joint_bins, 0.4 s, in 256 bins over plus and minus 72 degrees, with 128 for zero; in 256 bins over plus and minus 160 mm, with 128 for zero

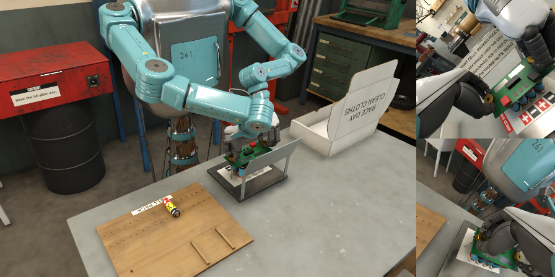R joints 78 13 -94 58 113 -94 -119, 429 -86 976, 0 0 -100, -96 29 -1, 17, tips 14 31 124, 24 63 126, 6 64 125. L joints 54 25 -77 112 20 -88 74, 434 51 975, 0 1 -100, -100 8 0, 18, tips 16 -30 124, 23 -64 125, 6 -63 125. Torso joints 424. Base. Camera 994 -622 1557, -66 51 -55, 61 79 0

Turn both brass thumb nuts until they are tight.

126 148 131 152 131 159 173 3 128 130 126 128 127 128 128 128 128 137 142 123 125 156 169 77 4 129 117 123 128 134 126 128 133 126 128 128 128 128
